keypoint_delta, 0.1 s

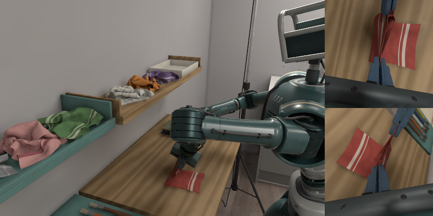R 120 607 1087, -39 73 -56, -77 -59 -24, 2. L 80 604 977, -17 87 46, 85 37 -37, 3. Base. Camera 1509, 0 33 94, 100 -1 0

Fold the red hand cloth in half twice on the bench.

R510506493499502506508507504 L518509495488497499496499496 B500500500
